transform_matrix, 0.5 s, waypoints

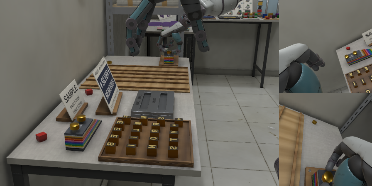R 632 -477 64, 1 0 -100, 91 -42 1, 16, tips 24 31 133, 27 81 135, 9 54 84. L 580 469 291, 0 0 -100, -98 -20 0, 119, tips 22 14 152, 30 -130 154, 6 -130 154. Base. Camera 545 1114 415, 14 -93 -34, -99 -15 0
right matrix: 0.420 0.907 0.012 0.632 0.907 -0.420 0.003 -0.477 0.008 0.009 -1.000 0.064; gripper: 0.016; thumb: 0.024 0.031 0.133; index: 0.027 0.081 0.135; middle: 0.009 0.054 0.084
left matrix: 0.198 -0.980 -0.003 0.580 -0.980 -0.198 -0.004 0.469 0.003 0.004 -1.000 0.291; gripper: 0.119; thumb: 0.022 0.014 0.152; index: 0.030 -0.130 0.154; middle: 0.006 -0.130 0.154
base: 0.000 0.000 0.000

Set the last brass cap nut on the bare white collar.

right matrix: 0.468 0.884 0.014 0.662 0.884 -0.468 0.006 -0.477 0.012 0.010 -1.000 0.102; gripper: 0.021; thumb: 0.024 0.029 0.133; index: 0.026 0.087 0.135; middle: 0.009 0.054 0.092
left matrix: 0.199 -0.980 -0.001 0.580 -0.980 -0.199 -0.004 0.468 0.003 0.002 -1.000 0.291
